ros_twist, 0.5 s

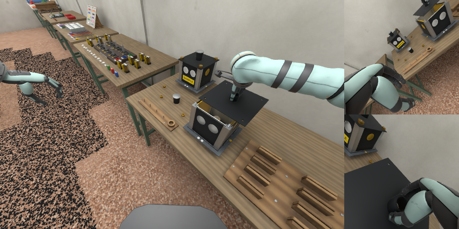R 570 -261 1040, 1 1 -100, 72 -70 0, 30, tips 13 17 104, 18 60 105, 3 60 105. L 439 426 1122, 0 0 -100, -82 57 0, 34, tips 13 -16 104, 18 -63 106, 3 -62 105. Base. Head 2 42. Camera 129 4 1395, 67 2 -74, 3 -100 0

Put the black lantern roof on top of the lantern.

right_twist: {linear: {x: 0.003, y: 0.073, z: -0.027}, angular: {x: 0.01, y: 0.00, z: 0.01}}
right_gripper: {position: 0.016}
right_thumb: {thumb_x: 0.000, thumb_y: 0.000, thumb_z: 0.000}
right_index: {index_x: 0.000, index_y: 0.000, index_z: 0.000}
right_middle: {middle_x: 0.000, middle_y: 0.000, middle_z: 0.000}
left_twist: {linear: {x: 0.000, y: 0.001, z: 0.000}, angular: {x: 0.00, y: 0.00, z: 0.00}}
left_gripper: {position: 0.034}
left_thumb: {thumb_x: 0.000, thumb_y: 0.000, thumb_z: 0.000}
left_index: {index_x: 0.000, index_y: 0.000, index_z: 0.000}
left_middle: {middle_x: 0.000, middle_y: 0.000, middle_z: 0.000}
cmd_vel: {linear: {x: 0.000, y: 0.000}, angular: {z: 0.000}}
head: {pan: 0.00, tilt: 0.00}
